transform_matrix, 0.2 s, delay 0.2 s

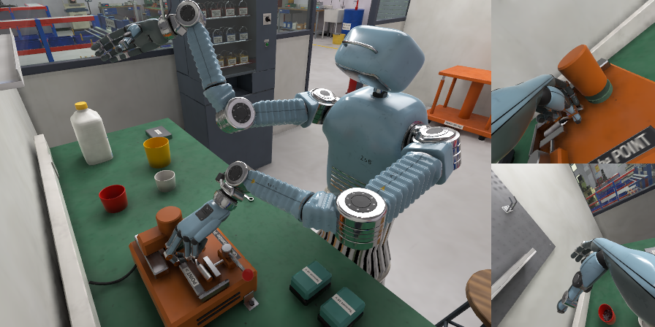R 621 -485 560, 90 27 -35, 24 -96 -13, 108, tips 16 23 126, 25 155 127, 7 155 127, -11 156 122, -28 156 103. L 627 -96 106, 0 0 -100, -100 2 0, 26, tips 16 -68 126, 25 -110 128, 7 -111 127, -9 -63 71, -21 -60 62. Camera 803 415 702, -49 -69 -53, -81 58 -2
right matrix: 0.374 0.238 0.896 0.621 -0.028 -0.963 0.268 -0.485 0.927 -0.125 -0.354 0.560; gripper: 0.108; thumb: 0.016 0.023 0.126; index: 0.025 0.155 0.127; middle: 0.007 0.155 0.127; ring: -0.011 0.156 0.122; little: -0.028 0.156 0.103
left matrix: -0.015 -1.000 0.003 0.627 -1.000 0.015 -0.002 -0.096 0.002 -0.003 -1.000 0.106; gripper: 0.026; thumb: 0.016 -0.068 0.126; index: 0.025 -0.110 0.128; middle: 0.007 -0.111 0.127; ring: -0.009 -0.063 0.071; little: -0.021 -0.060 0.062

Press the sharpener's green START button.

right matrix: 0.374 0.238 0.896 0.621 -0.028 -0.963 0.268 -0.485 0.927 -0.125 -0.353 0.560
left matrix: -0.041 -0.999 0.004 0.623 -0.999 0.041 0.012 -0.093 -0.012 -0.004 -1.000 0.148; gripper: 0.035; thumb: 0.016 -0.064 0.127; index: 0.025 -0.115 0.128; middle: 0.007 -0.115 0.128; little: -0.020 -0.061 0.062
